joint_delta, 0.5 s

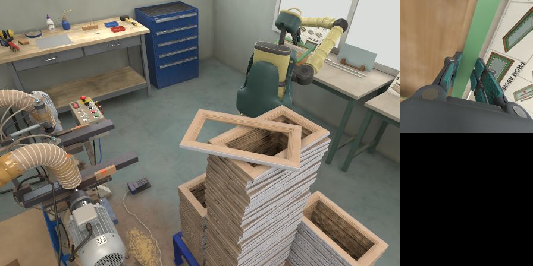R joints 124 13 67 91 99 78 5, 803 76 126, 37 -16 -92, 84 -35 40, 30. Torso joints 405. Base. Camera -2038 -637 1153, 66 43 -62, 55 -84 0

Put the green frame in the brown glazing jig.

R412515528413614520396470 B500500500
